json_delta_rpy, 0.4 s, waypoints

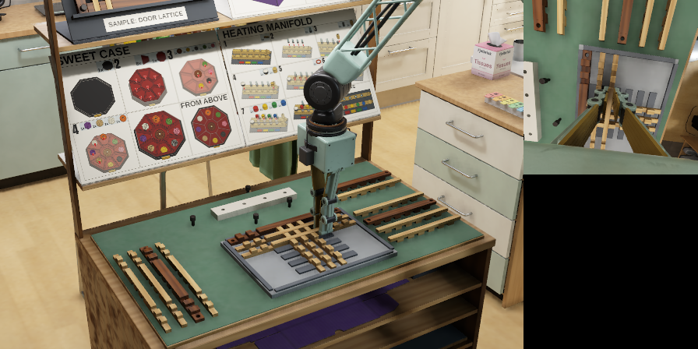R 636 440 52, 0 0 -100, -100 0 0, 11. Base. Camera -620 1306 950, 78 -43 -45, -49 -87 0

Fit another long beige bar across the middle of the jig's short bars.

{"arm": {"position": {"x": 0.0, "y": 0.1, "z": -2.0}, "rotation": {"roll": 0.1, "pitch": 0.0, "yaw": 0.0}, "grip": 0.15}}
